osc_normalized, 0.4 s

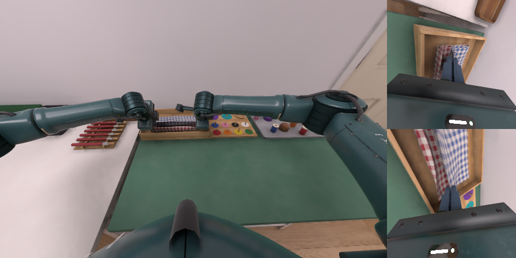R 584 -55 65, 60 -1 -80, 80 1 60, 2. L 587 161 65, 60 0 -80, 80 -1 60, 2. Base. Camera 113 -4 437, 75 -3 -66, -4 -100 0

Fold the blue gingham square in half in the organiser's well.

[-0.046, 0.004, -0.030, 0.000, -0.014, 0.000, 1.00, -0.047, -0.001, -0.033, -0.001, -0.016, 0.000, 0.90, 0.000, 0.000, 0.000]
